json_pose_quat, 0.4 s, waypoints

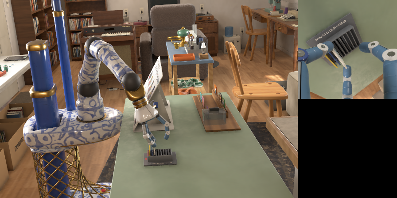R 350 -553 83, 34 -18 -92, 40 -86 31, 55, tips 0 -37 147, 29 17 147, -32 18 147. Base. Camera 212 -1922 721, 8 94 -32, 99 -10 -6
{"arm": {"position": [0.350, -0.553, 0.083], "rotation": [0.129, 0.954, 0.228, 0.147], "gripper": 0.055, "thumb": [0.000, -0.037, 0.147], "index": [0.029, 0.017, 0.147], "middle": [-0.032, 0.018, 0.147]}, "base": [0.000, 0.000, 0.000]}

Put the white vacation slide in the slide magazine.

{"arm": {"position": [0.348, -0.560, 0.067], "rotation": [0.079, 0.959, 0.220, 0.162], "gripper": 0.053, "thumb": [0.000, -0.036, 0.146], "middle": [-0.030, 0.016, 0.146]}}
